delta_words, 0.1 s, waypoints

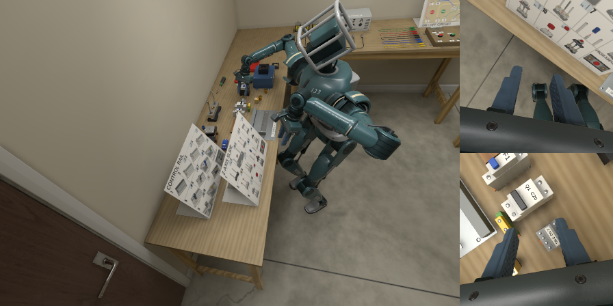R -68 971 1338, -26 91 -32, -82 -2 58, 46. L 107 751 671, -30 95 -5, -17 0 99, 35. Base. Camera 1912, -12 76 63, 99 16 0

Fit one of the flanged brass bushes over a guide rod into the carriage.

R right 80 down 30 away 30 tipnear 4 cw 4 tipleft 2 L right 1 tipaway 0 B500500500
